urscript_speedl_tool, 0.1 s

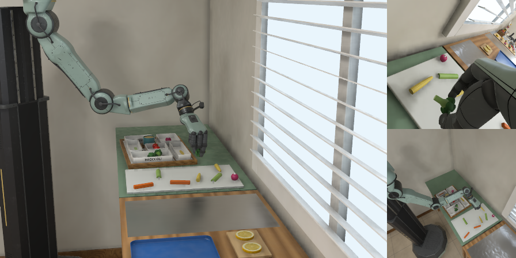R 21 652 2160, 1 100 0, 46 0 -89, 20, tips 19 28 149, 20 81 150, 8 53 80, -13 50 71. Base. Camera 743, 0 25 97, 100 0 0

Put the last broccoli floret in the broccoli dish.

speedl(in_tool([-0.077, -0.111, -0.028, -0.01, 0.01, -0.95]), a=5)
rq_move(244)
set_thumb([0.000, 0.000, 0.000])
set_index([0.000, 0.000, 0.000])
set_middle([0.000, 0.000, 0.000])
set_ring([0.000, 0.000, 0.000])
set_base([0.000, 0.000, 0.00])
